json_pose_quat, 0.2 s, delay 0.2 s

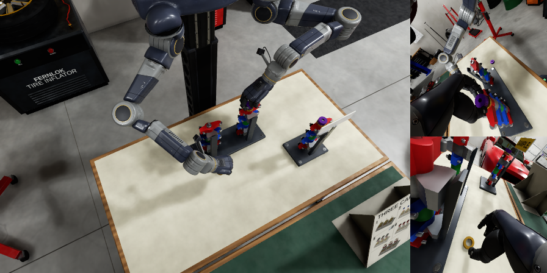R 451 -174 70, -17 4 -99, 25 97 0, 33, tips 15 14 124, 15 80 126, 6 44 74, -10 41 66, -21 39 60. L 326 20 247, 0 0 -100, -8 100 0, 26, tips 16 -25 124, 24 -66 125, 6 -65 125, -10 -43 56, -22 -42 51. Base. Camera 819 -413 1094, -45 21 -87, 45 89 -2
{"right": {"position": [0.451, -0.174, 0.070], "rotation": [0.085, -0.126, -0.988, -0.011], "gripper": 0.033, "thumb": [0.015, 0.014, 0.124], "index": [0.015, 0.080, 0.126], "middle": [0.006, 0.044, 0.074], "ring": [-0.010, 0.041, 0.066], "little": [-0.021, 0.039, 0.060]}, "left": {"position": [0.326, 0.020, 0.247], "rotation": [0.000, -0.039, 0.999, 0.002], "gripper": 0.026, "thumb": [0.016, -0.025, 0.124], "index": [0.024, -0.066, 0.125], "middle": [0.006, -0.065, 0.125], "ring": [-0.010, -0.043, 0.056], "little": [-0.022, -0.042, 0.051]}, "base": [0.000, 0.000, 0.000]}

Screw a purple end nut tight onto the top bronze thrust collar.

{"right": {"rotation": [0.085, -0.126, -0.988, -0.010], "middle": [0.006, 0.044, 0.075], "ring": [-0.010, 0.041, 0.065], "little": [-0.022, 0.039, 0.060]}, "left": {"position": [0.325, 0.019, 0.245], "rotation": [-0.004, 0.310, 0.951, 0.000], "gripper": 0.011, "thumb": [0.016, -0.040, 0.121], "index": [0.022, -0.056, 0.123], "middle": [0.006, -0.058, 0.123], "ring": [-0.010, -0.044, 0.055], "little": [-0.021, -0.042, 0.051]}}
